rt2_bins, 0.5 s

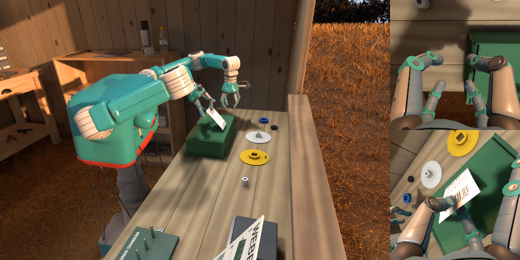R 413 81 978, 66 -10 -75, -74 11 -66, 0, tips 0 -6 123, 94 0 111, 0 6 124, -94 0 110. L 496 265 929, 0 1 -100, 60 -80 -1, 47, tips 0 30 123, 31 0 123, 0 -30 123, -31 0 123. Base. Camera 540 -960 1401, -17 88 -45, 98 17 -5

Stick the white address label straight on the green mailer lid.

0 112 129 87 128 129 128 255 128 128 128 128 128 128 128 128 128 128 128 128 128 128 128 128 128 128 159 128 128 128 128 128 128 128 128 128 128 128 128 128 128 128
